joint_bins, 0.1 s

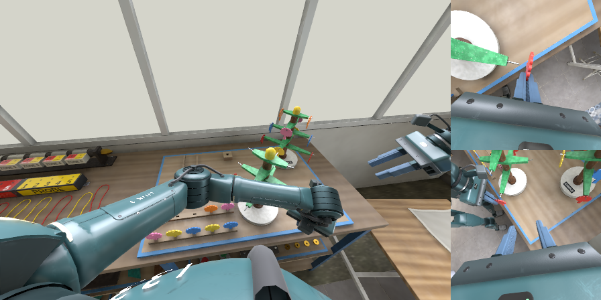R joints 78 63 -71 70 -63 89 -79, 513 -367 285, 4 58 -82, 100 -7 0, 42. L joints 63 -13 -89 77 -131 84 66, 386 -182 111, 24 -11 -97, -41 -91 0, 3. Torso joints 479. Base. Camera 113 18 617, 75 16 -64, 21 -98 0

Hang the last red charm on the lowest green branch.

128 128 128 128 128 128 128 98 128 129 128 129 128 128 128 1 128 128 128 128
